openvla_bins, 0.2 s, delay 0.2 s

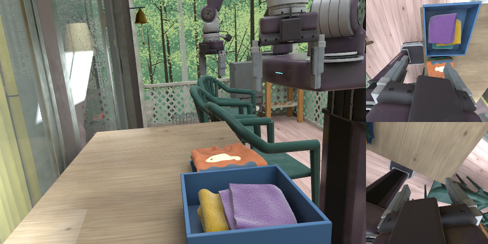R 120 -202 1149, 8 96 26, -64 -15 75, 94. L 197 -74 539, 8 96 26, -98 3 19, 94. Base. Camera 373, -8 -96 -26

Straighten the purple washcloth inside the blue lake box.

done
